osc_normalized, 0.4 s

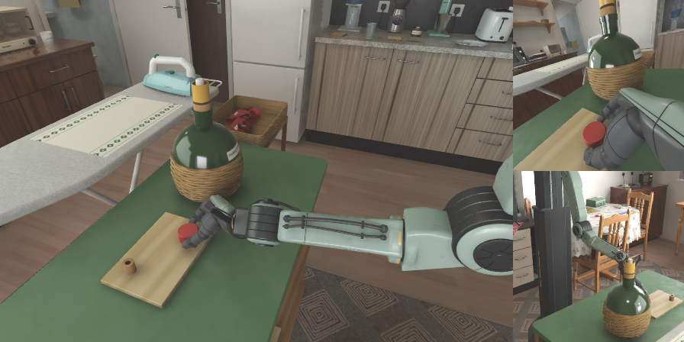R 723 -33 38, 67 25 -69, 35 -94 0, 36, tips 19 18 149, 19 93 150, 8 53 89, -14 49 80. Camera 380 417 588, 30 -77 -56, -93 -36 1

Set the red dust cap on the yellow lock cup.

[0.020, 0.009, -0.023, 0.000, 0.000, 0.000, 0.53, -0.001, 0.029, 0.000, 0.001, -0.036, 0.000, 0.000, 0.000, 0.000, 0.000, 0.000, 0.000]
